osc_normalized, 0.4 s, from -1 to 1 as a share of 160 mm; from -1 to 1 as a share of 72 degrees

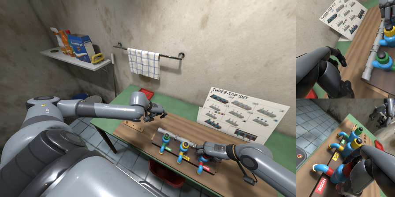R 416 -151 103, 3 0 -100, 5 100 0, 48, tips 17 15 123, 27 80 125, 6 79 124, -13 40 66. L 461 166 182, 1 0 -100, -81 58 -1, 22, tips 18 -20 108, 26 -73 109, 6 -44 75, -13 -40 66. Base. Camera 122 40 703, 63 35 -70, 48 -88 0

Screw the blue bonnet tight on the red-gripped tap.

[-0.003, 0.016, -0.001, -0.006, -0.001, 0.650, -0.01, 0.000, 0.000, 0.000, 0.000, 0.000, 0.000, 0.000, 0.000, 0.000, 0.000, 0.000, 0.000, 0.000, 0.000, 0.000, 0.000, 0.000, 0.000, 0.55, 0.000, 0.000, 0.000, 0.000, 0.000, 0.000, 0.000, 0.000, 0.000, 0.000, 0.000, 0.000, 0.000, 0.000, 0.000]
